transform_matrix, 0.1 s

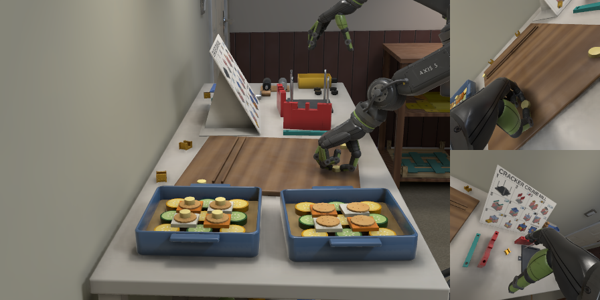R 420 71 1117, 0 0 -100, 100 0 0, 96, tips 15 -12 123, 21 106 124, 4 106 125, -13 107 122, -28 104 102. L 262 495 892, 0 -1 -100, -99 -12 0, 6, tips 18 -32 106, 18 -61 108, 6 -44 69, -10 -40 61, -21 -40 55. Base. Camera -110 1729 1367, 45 -84 -31, -88 -47 -2
right matrix: 0.000 1.000 0.000 0.420 1.000 0.000 -0.002 0.071 -0.002 0.000 -1.000 1.117; gripper: 0.096; thumb: 0.015 -0.012 0.123; index: 0.021 0.106 0.124; middle: 0.004 0.106 0.125; ring: -0.013 0.107 0.122; little: -0.028 0.104 0.102
left matrix: 0.117 -0.993 0.002 0.262 -0.993 -0.117 -0.009 0.495 0.009 -0.001 -1.000 0.892; gripper: 0.006; thumb: 0.018 -0.032 0.106; index: 0.018 -0.061 0.108; middle: 0.006 -0.044 0.069; ring: -0.010 -0.040 0.061; little: -0.021 -0.040 0.055
base: 0.000 0.000 0.000

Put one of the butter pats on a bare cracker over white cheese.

right matrix: 0.000 1.000 -0.001 0.420 1.000 0.000 -0.001 0.071 -0.001 -0.001 -1.000 1.117
left matrix: 0.121 -0.993 0.002 0.262 -0.993 -0.121 -0.009 0.498 0.009 -0.001 -1.000 0.910; gripper: 0.003; thumb: 0.018 -0.033 0.105; index: 0.019 -0.059 0.107; middle: 0.006 -0.044 0.067; ring: -0.010 -0.041 0.060; little: -0.021 -0.040 0.054
